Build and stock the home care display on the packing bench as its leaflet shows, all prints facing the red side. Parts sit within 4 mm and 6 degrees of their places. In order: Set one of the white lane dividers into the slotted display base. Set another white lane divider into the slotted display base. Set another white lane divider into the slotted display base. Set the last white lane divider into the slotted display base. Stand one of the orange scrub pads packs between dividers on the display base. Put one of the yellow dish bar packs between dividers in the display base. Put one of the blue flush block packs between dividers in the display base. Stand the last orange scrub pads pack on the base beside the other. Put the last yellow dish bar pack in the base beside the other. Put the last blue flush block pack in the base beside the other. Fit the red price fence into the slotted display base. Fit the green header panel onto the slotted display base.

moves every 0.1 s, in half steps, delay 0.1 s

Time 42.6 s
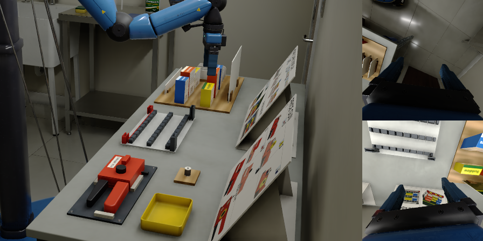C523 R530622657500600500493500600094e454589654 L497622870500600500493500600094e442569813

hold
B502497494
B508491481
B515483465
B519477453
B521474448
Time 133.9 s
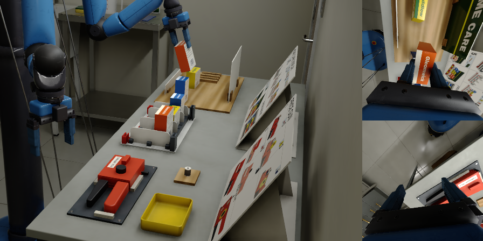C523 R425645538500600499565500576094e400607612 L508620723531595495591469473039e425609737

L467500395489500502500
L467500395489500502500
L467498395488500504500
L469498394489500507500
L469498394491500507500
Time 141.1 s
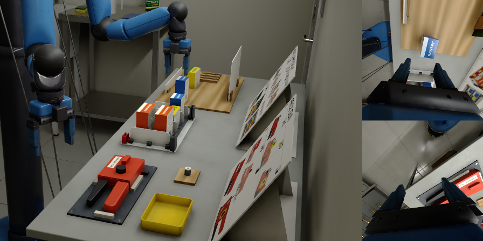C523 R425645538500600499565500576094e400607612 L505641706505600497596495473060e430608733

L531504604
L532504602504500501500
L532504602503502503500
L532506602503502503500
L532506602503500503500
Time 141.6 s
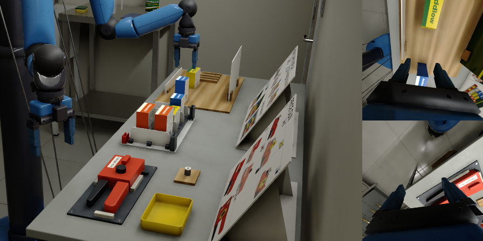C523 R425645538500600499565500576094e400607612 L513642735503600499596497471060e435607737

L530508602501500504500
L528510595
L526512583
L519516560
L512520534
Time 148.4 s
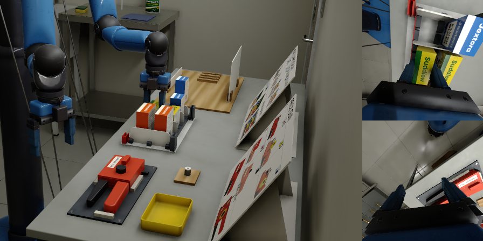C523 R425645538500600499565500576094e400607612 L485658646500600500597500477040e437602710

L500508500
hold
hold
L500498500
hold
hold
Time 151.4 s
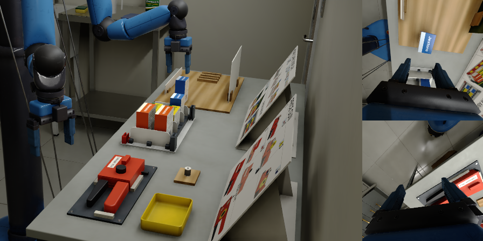C523 R425645538500600499565500576094e400607612 L506639703507600496596492473060e432608731

L521514560504500501500
L512514532504500506500
L503512510504500508500
L500508500502500507500
L500504500
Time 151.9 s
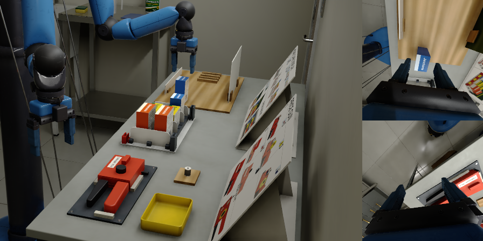C523 R425645538500600499565500576094e400607612 L510642714503600499596497472060e434607733

hold
hold
hold
L497518490502500501500
L495538483503502503500
L498540489
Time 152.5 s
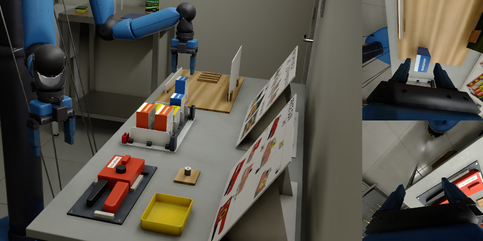C523 R425645538500600499565500576094e400607612 L510644713501600500596499472060e434607733

L499534496
L500526500
L499518502
L499508502
hold
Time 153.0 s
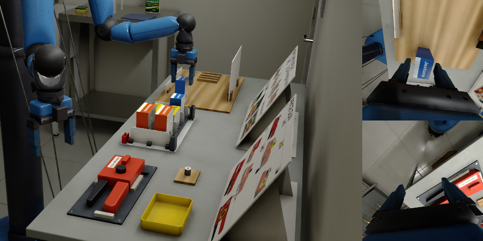C523 R425645538500600499565500576094e400607612 L509653712500600501596500471060e433607733

hold
L500500500500500500477
hold
hold
hold
hold
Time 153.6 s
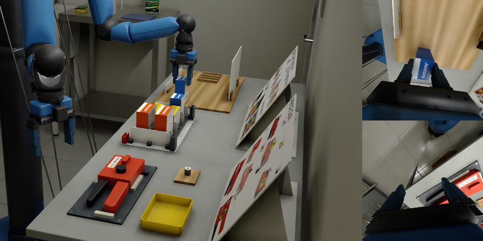C523 R425645538500600499565500576094e400607612 L509653712500600501596500471040e433607733

hold
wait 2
L497482501497500497500
L496460499496500492500
L491438490496500486500
L484422480495500483500
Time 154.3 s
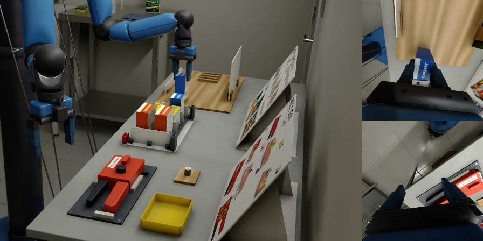C523 R425645538500600499565500576094e400607612 L509647712504600499596495471040e432608733

L474422459491498482500
L466432439491498484500
L463448424489498490500
L462462415487498493500
L460474410490498499500
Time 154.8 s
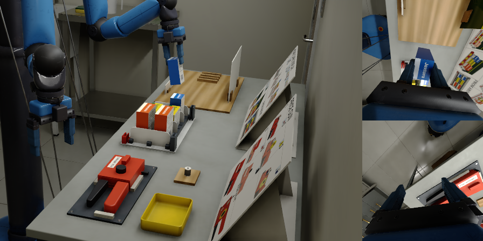C523 R425645538500600499565500576094e400607612 L500629696519598490594479474040e426609733

L461484406491496501500
L463498405492498504500
L464514409497498508500
L474534429501498509500
L484548454505500510500
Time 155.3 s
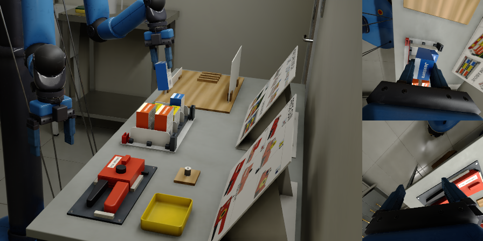C523 R425645538500600499565500576094e400607612 L490628672517598486596481478040e427608728

L494542475508500513500
L502530488510500514500
L504520495511500512500
L503514497509500510500
L501506496506500506500
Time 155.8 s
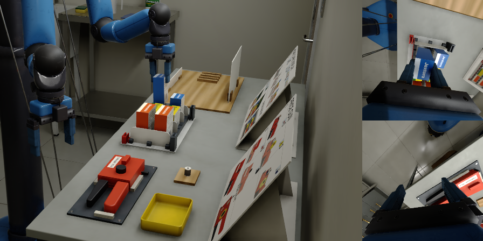C523 R425645538500600499565500576094e400607612 L489638666505600495597494477040e432606722

hold
hold
L499500502
hold
hold
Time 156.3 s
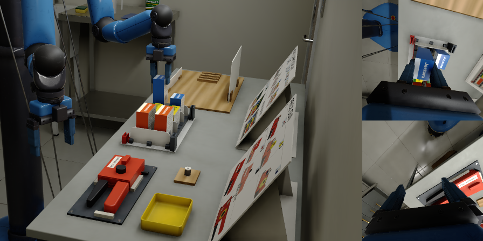C523 R425645538500600499565500576094e400607612 L489639666503600497597496477040e433606720

hold
L501510498501500503500
L501524496505500504500
L503538497505500504500
L503548499503500503500
L500544500
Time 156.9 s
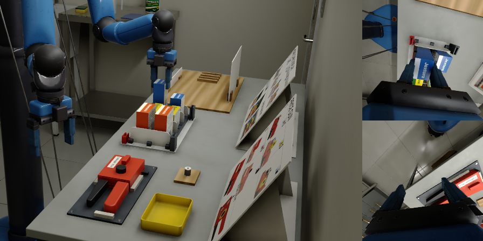C523 R425645538500600499565500576094e400607612 L490644666501600500597499476040e434606720

L500534500
L500524500500500500500
L499518502
L500510500
hold
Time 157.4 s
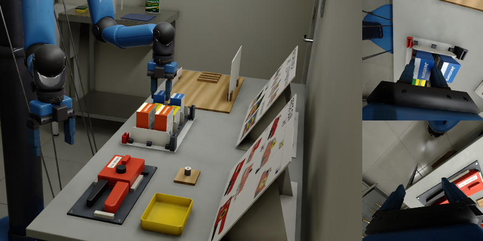C523 R425645538500600499565500576094e400607612 L490653666500600501597500477040e433606720

hold
L500500500500500500510
hold
hold
hold
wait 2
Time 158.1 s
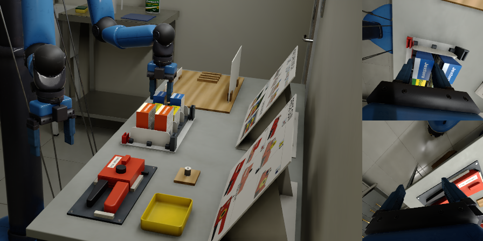C523 R425645538500600499565500576094e400607612 L490654666500600501597500477050e433606720

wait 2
L500472500
L501448504
L502452524
L506468551
L509484577499500497500
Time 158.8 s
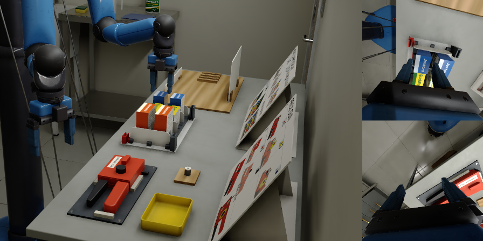C523 R425645538500600499565500576094e400607612 L490646668500600500597500477050e434606721

L511494597497500497500
L511500608
L511504608501500498474
L512508606
L512508604504502501500
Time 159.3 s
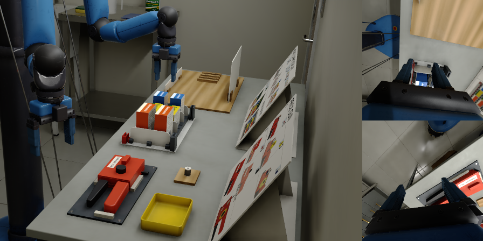C523 R425645538500600499565500576094e400607612 L493644694502600498597498477050e426609732

L512510604
L512510606503500503500
L511510608
L514512606
L514514606
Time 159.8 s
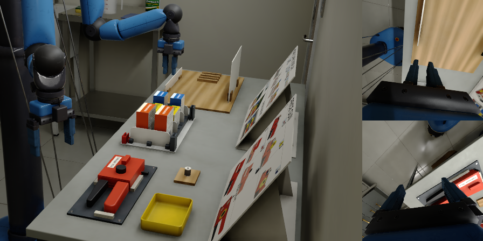C523 R425645538500600499565500576094e400607612 L497646723500600500597500476024e421609737

L512512604
L514512605
L514516605
L513518598
L510518586
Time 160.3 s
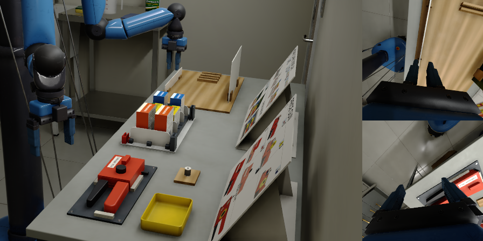C523 R425645538500600499565500576094e400607612 L500650752500600500597500476024e424609739

L508522562
L505524535
L503516516
hold
hold
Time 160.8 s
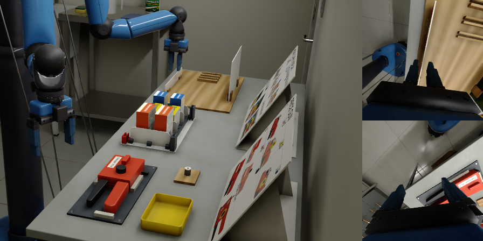C523 R425645538500600499565500576094e400607612 L502656767500600500597500476024e427608742

hold
hold
L497520490
L496538482
L498536487
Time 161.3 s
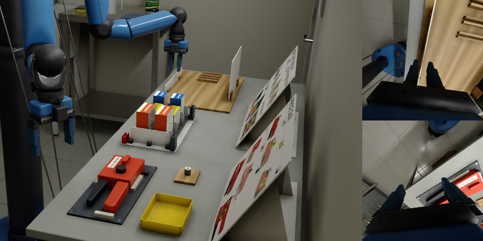C523 R425645538500600499565500576094e400607612 L502657766500600500597500476024e426609741

L499528496
L500520500
L500514500
L500508500
hold
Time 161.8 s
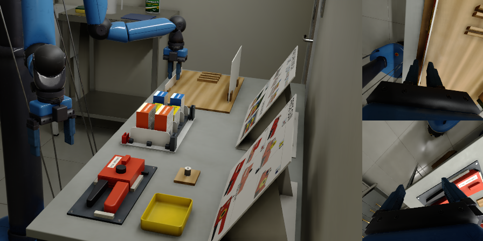C523 R425645538500600499565500576094e400607612 L502665764500600500597500476024e425609741

hold
L500498500500500500476
hold
hold
hold
hold
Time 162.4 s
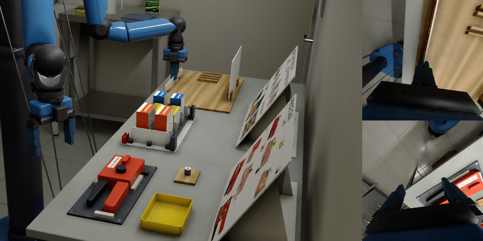C523 R425645538500600499565500576094e400607612 L502665764500600500597500476003e425609741

hold
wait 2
L500482500
L499466496
L494456475
L487452451
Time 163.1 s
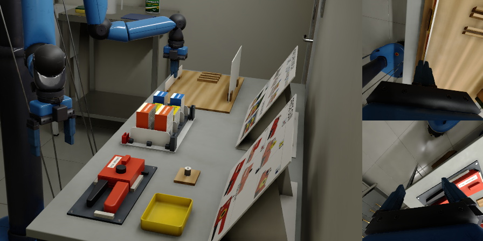C523 R425645538500600499565500576094e400607612 L502661764500600500597500476002e425609741

L481458426
L477468407
L474478400
L474484398
L476488398
